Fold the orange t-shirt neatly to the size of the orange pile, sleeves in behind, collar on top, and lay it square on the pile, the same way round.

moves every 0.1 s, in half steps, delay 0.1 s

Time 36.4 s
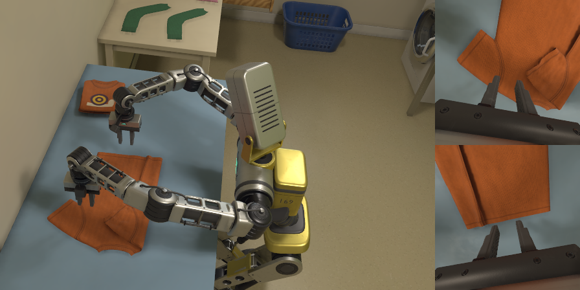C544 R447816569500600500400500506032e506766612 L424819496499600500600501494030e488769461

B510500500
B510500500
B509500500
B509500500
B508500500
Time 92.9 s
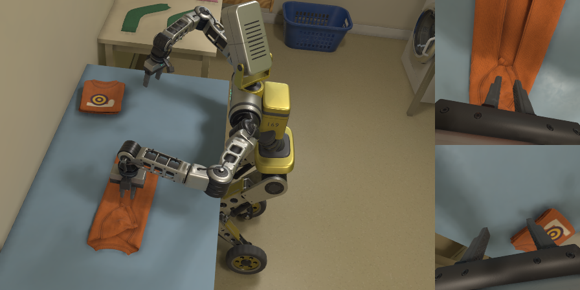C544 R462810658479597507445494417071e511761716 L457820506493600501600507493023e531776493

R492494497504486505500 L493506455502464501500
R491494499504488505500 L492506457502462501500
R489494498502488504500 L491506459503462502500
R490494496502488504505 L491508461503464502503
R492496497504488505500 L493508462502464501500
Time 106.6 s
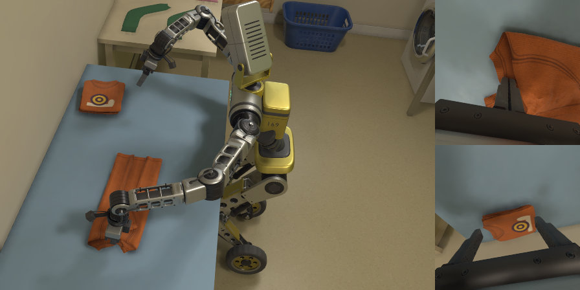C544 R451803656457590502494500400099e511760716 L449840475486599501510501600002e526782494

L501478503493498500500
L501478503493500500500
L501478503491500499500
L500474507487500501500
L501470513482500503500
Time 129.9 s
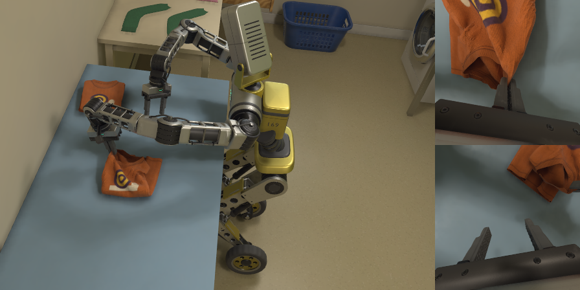C544 R471813606495594466423475441065e497765694 L436827565526596497404526513004e489769539

R516514441480526483500
R512514444480526483497
R511512445480526483500
R511514445482524484496e493514481
R509514449482522484500e495510482
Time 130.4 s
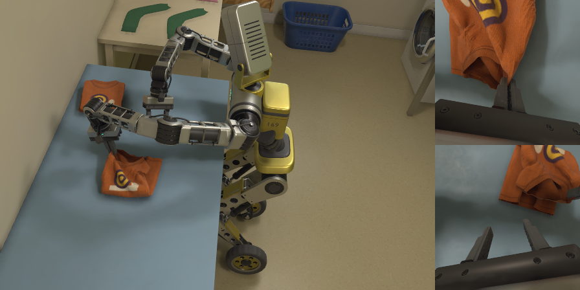C544 R474817591499587451408480467054e494771688 L436827565526596497404526513004e489769539

R508514450482522484497e495512482
R507512455484522485500e493518484
R506510457484522488497
R504510460484520488500
R504512464486518489500
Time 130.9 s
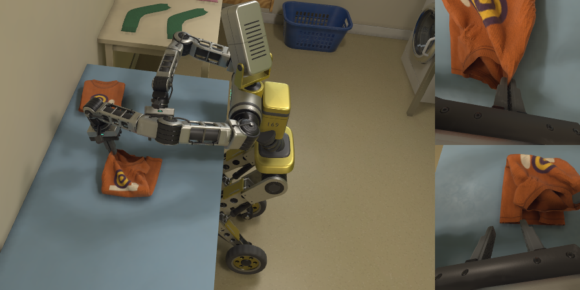C544 R476821578499578438401490490048e492774683 L436827565526596497404526513004e489769539

R501510468488516490500
R502508471489514491496
R502508475491512492500
R501506479493510493500
R500504488496506495500
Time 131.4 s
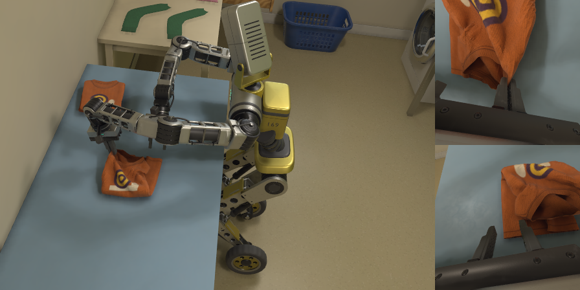C544 R477823570497572430400499504044e491777679 L436827565526596497404526513004e489769539

hold
hold
hold
R495504492505502510497
R490510482509502523496
R491512477512502526500
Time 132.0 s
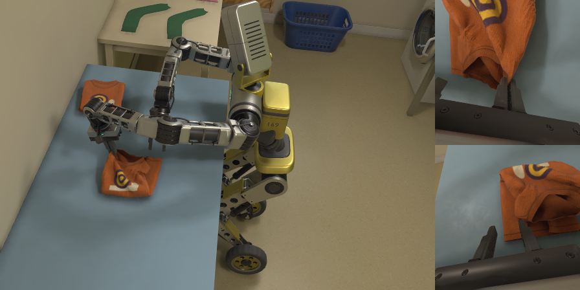C544 R476824568494572431400498506041e491776677 L436827565526596496404526513004e489769539

R488512481513504525497
R488510481513504525500
R488512481513502525500
R488512481515502526500
R488512481513502525500
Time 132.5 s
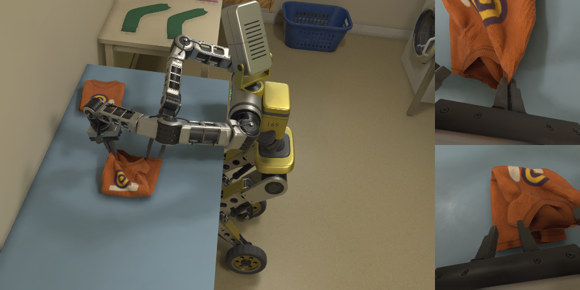C544 R473827563475576440404474507037e493768666 L436827565526596497404526513004e489769539

R492512483507502516500
R493514489502502504497
R492514490500500500500
R495514490e501506487
R495514490
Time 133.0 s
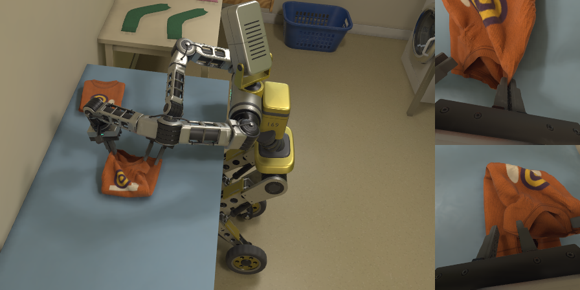C544 R471831559465576445408462506034e495767658 L436827565526596497404526513004e489769539

R495512490
R494514491
R494512491500500500494
R497510493
R501506498500500500494
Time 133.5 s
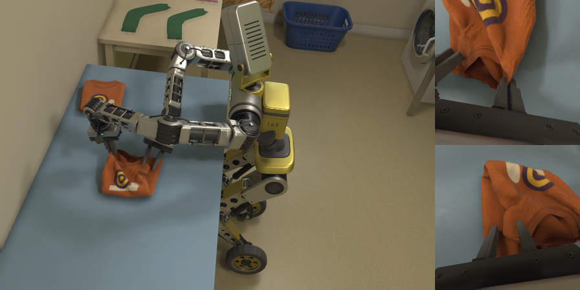C544 R469834556466576444408462506028e495769654 L436827565526596497404526513004e489769539

R503502499
R503502499500500500492
R503502499
R503504499500500500496
R503502499
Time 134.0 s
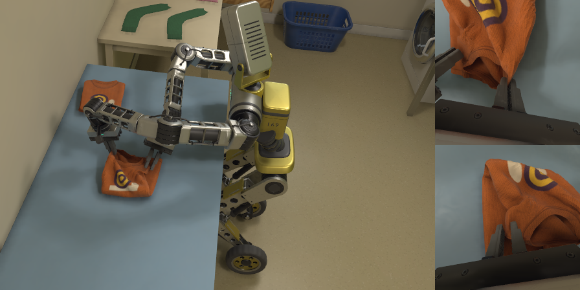C544 R469835556466576445408462506014e495770654 L436827565526596497404526513004e489769539

R503502499
hold
hold
R502500501500500500495
R502500501500500500495
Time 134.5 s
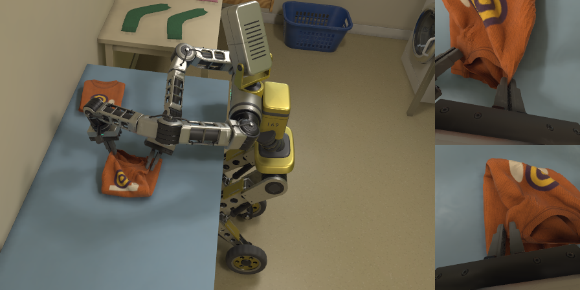C544 R470836555466576444408462506009e495770654 L436827565526596497404526513004e489769539

hold
hold
hold
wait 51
R505490503 L501496498503498499500
R509480508 L502492497
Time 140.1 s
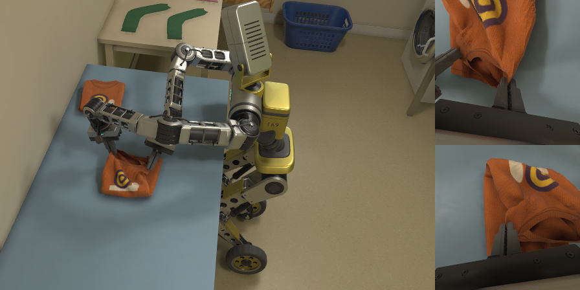C544 R470836556466576445408462506002e495770654 L436827565526596497404526513004e489769539

R511476509 L502488497504498500500
R512478507 L501488498504498500500
R512478507 L500490496504498500500
R511478509 L500490496506498499500
R512478507 L502490497506498499500
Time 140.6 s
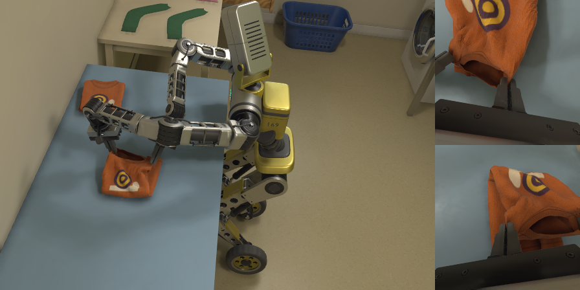C544 R473829558465576444408462506002e495766657 L437824563526597501404526512004e489769537

R512476507 L502490497504498500500
R514476509 L502490497504498500500
R512476507 L500488496504498500500
R508478498501500498500 L500484488507500500500
R503476488 L501480484508500498500
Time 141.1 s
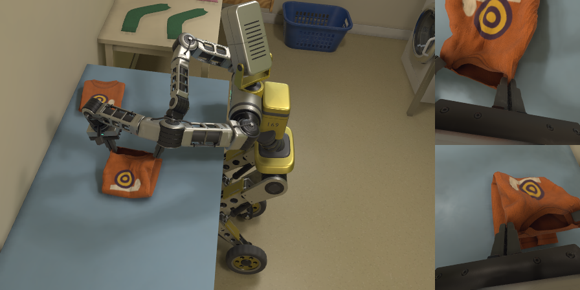C544 R476823560465576445408462506002e496762660 L437821562526596506404525512004e490768535

R502474482 L501478484510500499500
R503474483 L501478487509500501500
R503474483 L501478484509500501500
R502474485 L501478484508500498500e504490498
R501474484 L501478484508500498500
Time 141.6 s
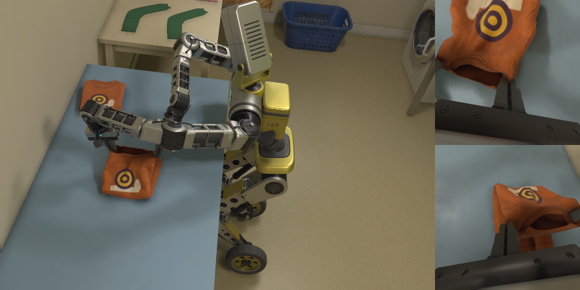C544 R477816556466576445407463506002e498760657 L437815558527595515404525514004e492767532

R503474483 L501478484509500501500
R502474482 L501478484510500499500
R502476485 L500480486508500498500
R501486491 L498488492504500500500
hold
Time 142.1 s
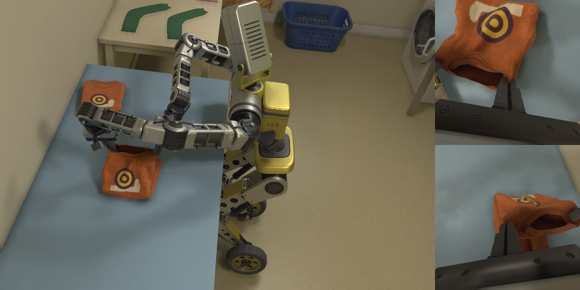C544 R477809551466576445407463506002e499758653 L437809554528594522404524516004e493766531

hold
L500500500
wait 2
R502512508499500502500 L502512508497500498500
R504524517500500504500e500492512 L501524517492500495500
R503528521500500504500 L501528522489502495500
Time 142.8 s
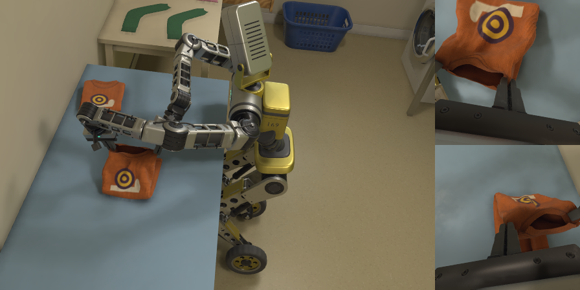C544 R477811552465576445408462506002e499758654 L438811555528594521405525515004e493766530

R503526521500500504500 L502528520490502496500
R503528521500500504500 L503528521490500496500
R504528519502500504500 L502528520490500496500
R504526517502500504500 L501526517490500496500
R503526514501500506500 L500526514492500497500
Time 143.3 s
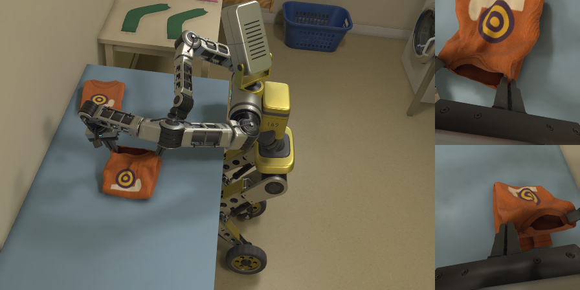C544 R478818558462574445410458506002e499757657 L438818560532594512406531514004e491768535

R503526514 L501526513492500497500
R504526512502500504500 L501526513492502497500
R503526511502500504500 L500526514492502497500
R503526511502500504500 L500524512492500497500
R504524509502500504500 L501522510494500498500
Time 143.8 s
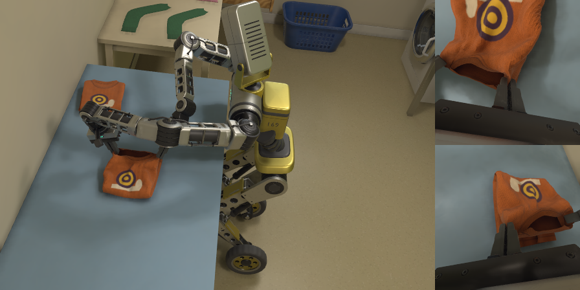C544 R479825561459573446411454505002e498759658 L439826564535594504407534512004e488771539

R503522507 L502520508494500498500
R504522505501500503500e500504493 L501520506494500498500
R502522504501502503500 L500520504492500497500
R502520504502502504500 L501520506492500497500
R502520504 L501518506494500498500
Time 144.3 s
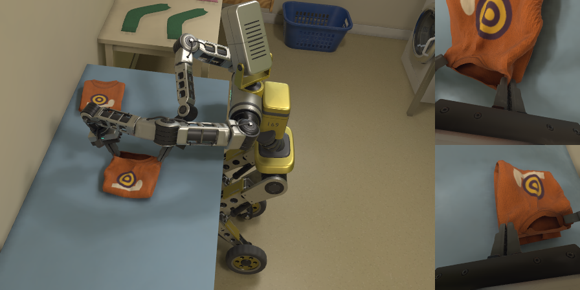C544 R479831563456572447413451506002e497760657 L439831566537593498408537510004e487774542

R503512502 L500510504
hold
L500500500
hold
hold
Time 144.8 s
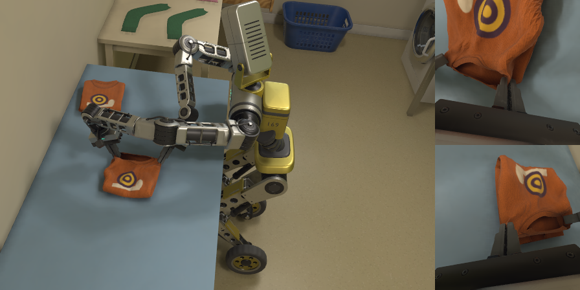C544 R480834563455572448414450505002e497762656 L439833566537593496408538509004e486775544

R500500507 L500500504
R500502512 L501500510
R499502513 L501500513
R501502513 L503502511
R501502513 L504502509e498492506
